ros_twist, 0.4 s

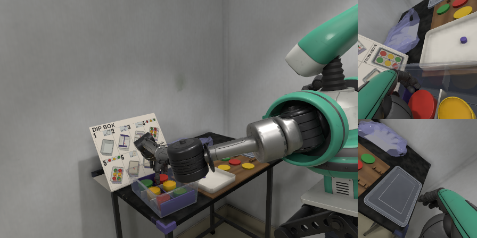R 353 -386 999, 1 0 -100, 100 1 1, 96, tips 15 -12 123, 21 106 124, 4 106 125, -13 107 122, -28 104 102. L 598 279 841, 0 -1 -100, -57 82 0, 66, tips 15 -6 124, 24 -87 125, 7 -87 125, -10 -40 66, -21 -39 60. Base. Camera -221 845 1341, 74 -62 -24, -65 -76 -5

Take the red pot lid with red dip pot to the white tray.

right_twist: {linear: {x: 0.000, y: 0.000, z: 0.000}, angular: {x: 0.00, y: 0.00, z: 0.00}}
right_gripper: {position: 0.096}
right_thumb: {thumb_x: 0.000, thumb_y: 0.000, thumb_z: 0.000}
right_index: {index_x: 0.000, index_y: 0.000, index_z: 0.000}
right_middle: {middle_x: 0.000, middle_y: 0.000, middle_z: 0.000}
right_ring: {ring_x: 0.000, ring_y: 0.000, ring_z: 0.000}
right_little: {little_x: 0.000, little_y: 0.000, little_z: 0.000}
left_twist: {linear: {x: 0.000, y: 0.001, z: -0.005}, angular: {x: 0.00, y: 0.00, z: 0.00}}
left_gripper: {position: 0.066}
left_thumb: {thumb_x: 0.000, thumb_y: 0.000, thumb_z: 0.000}
left_index: {index_x: 0.000, index_y: 0.000, index_z: 0.000}
left_middle: {middle_x: 0.000, middle_y: 0.000, middle_z: 0.000}
left_ring: {ring_x: 0.000, ring_y: 0.000, ring_z: 0.000}
left_little: {little_x: 0.000, little_y: 0.000, little_z: 0.000}
cmd_vel: {linear: {x: 0.000, y: 0.000}, angular: {z: 0.000}}
